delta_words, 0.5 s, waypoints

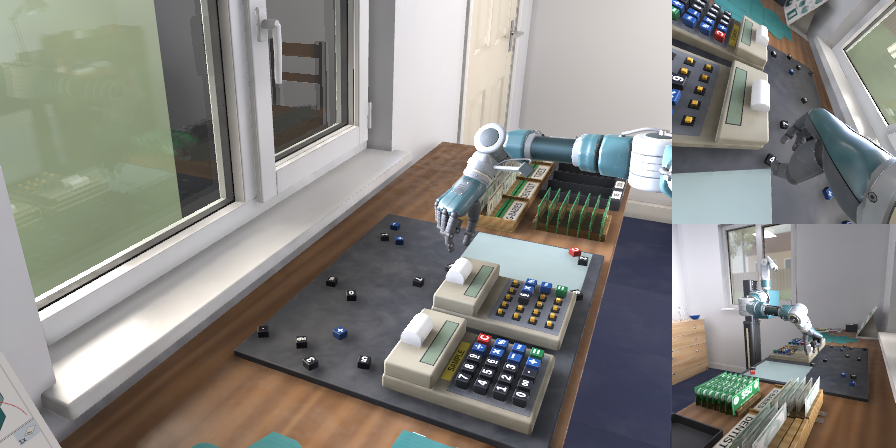R 253 575 1151, 0 100 -2, -82 -1 -58, 17, tips 15 24 125, 16 69 125, 6 43 74, -10 40 66, -22 39 59. Base. Camera 1413, -1 42 91, 100 1 0

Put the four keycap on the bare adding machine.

R left 10 down 56 away 9 tipaway 1 cw 3t500500500i500499500m500500499r500500500l501500500 B500500500
